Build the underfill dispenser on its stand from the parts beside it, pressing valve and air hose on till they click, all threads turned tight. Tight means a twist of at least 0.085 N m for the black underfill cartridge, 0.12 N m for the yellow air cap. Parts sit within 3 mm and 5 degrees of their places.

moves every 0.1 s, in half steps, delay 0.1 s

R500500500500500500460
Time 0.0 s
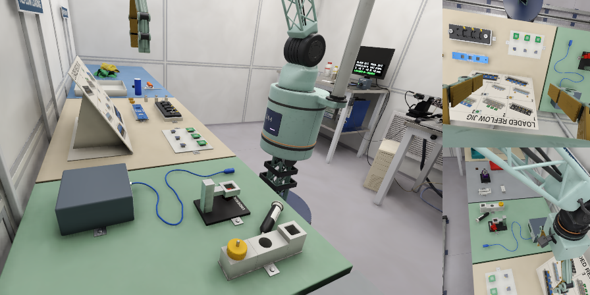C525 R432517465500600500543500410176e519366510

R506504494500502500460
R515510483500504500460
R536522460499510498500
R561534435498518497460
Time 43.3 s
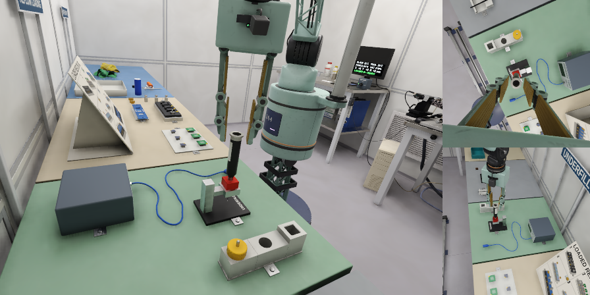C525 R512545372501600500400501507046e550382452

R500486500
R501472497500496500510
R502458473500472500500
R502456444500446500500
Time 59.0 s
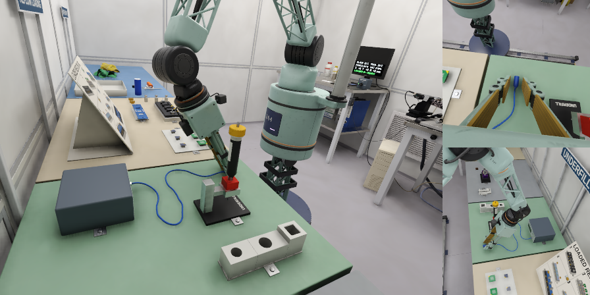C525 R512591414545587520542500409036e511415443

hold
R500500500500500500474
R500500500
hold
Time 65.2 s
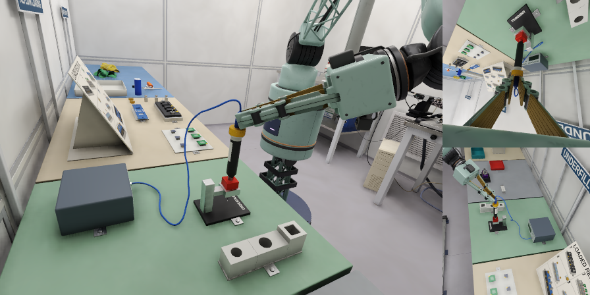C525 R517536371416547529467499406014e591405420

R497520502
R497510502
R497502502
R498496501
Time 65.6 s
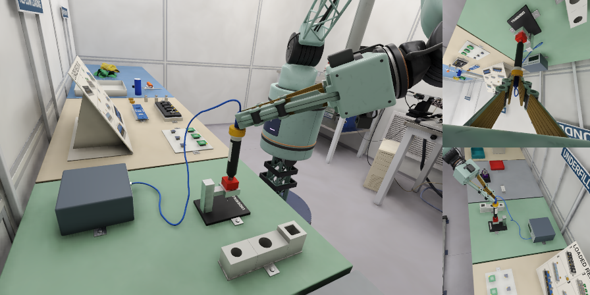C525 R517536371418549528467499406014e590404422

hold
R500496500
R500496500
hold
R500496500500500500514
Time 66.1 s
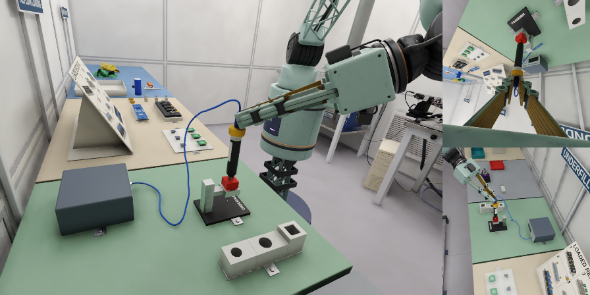C525 R517536371418550528467500406014e590402423

hold
hold
hold
R500500500
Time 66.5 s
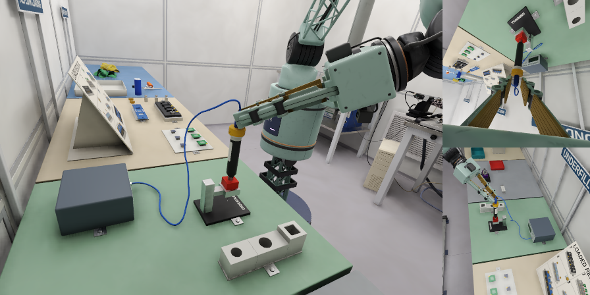C525 R517535371418550528467500406028e590402423

R506494498
R517486494500500500532
R541464486
R558442480
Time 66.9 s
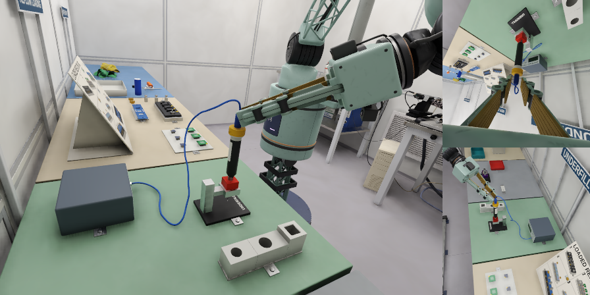C525 R520532370418550528467500406030e592401424

R561432480
R549440483
R529462489
R515480493501502502500
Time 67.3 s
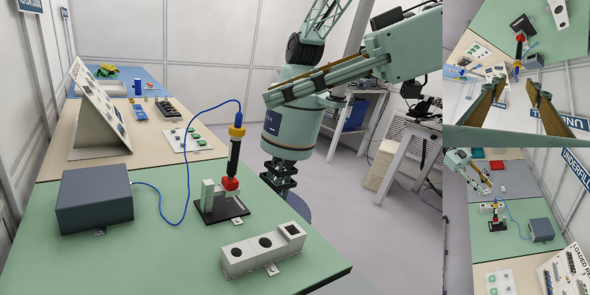C525 R531520366418551528467499405060e598396428

R503494498
hold
hold
hold
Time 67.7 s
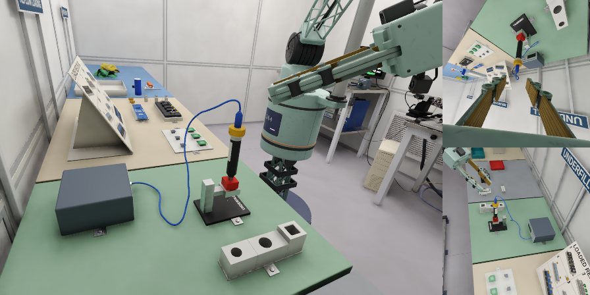C525 R531519366418550529467500406060e599396428

hold
hold
hold
hold
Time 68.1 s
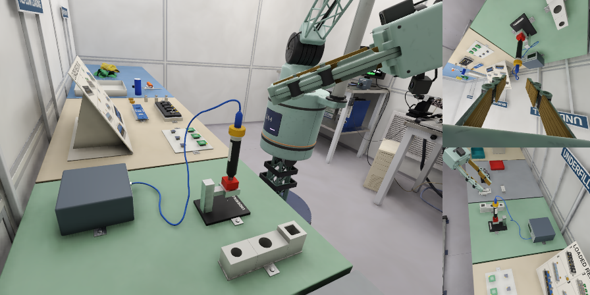C525 R531519366418550529467500406060e599396428

hold
hold
hold
hold
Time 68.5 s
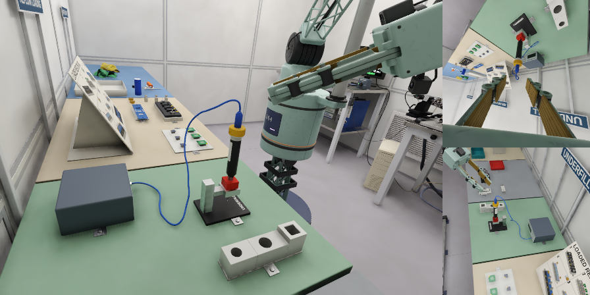C525 R531519366418550529467500406060e599396428

done
